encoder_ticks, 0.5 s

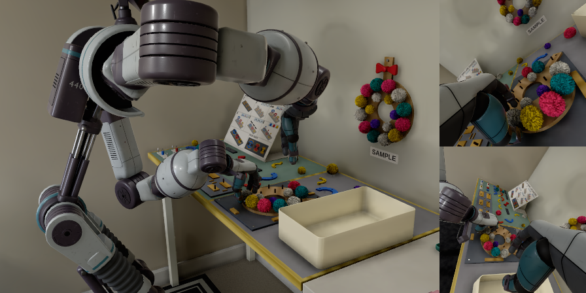R joints 65 104 -52 132 116 -45 -41, 440 -381 260, 0 0 -100, 50 86 0, 49, tips 21 23 153, 33 93 154, 9 93 154. L joints 29 -3 -65 117 -55 -114 58, 434 -130 50, 19 24 -95, -89 -37 -27, 46, tips 21 -26 154, 34 -91 154, 9 -93 154. Torso joints 480. Base. Camera -213 -1273 620, 42 86 -29, 89 -45 -5
2789,3236,1451,3548,3371,1533,1578,49,21,23,153,33,93,154,9,93,154,2377,2017,1312,3375,1417,748,2703,46,21,-26,154,34,-91,154,9,-93,154,480,0,0,2048

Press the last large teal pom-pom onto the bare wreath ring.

2788,3235,1451,3548,3370,1533,1579,49,22,24,153,33,92,154,9,92,154,2375,1997,1337,3420,1395,735,2626,44,21,-26,154,34,-90,155,9,-90,154,480,0,0,2048
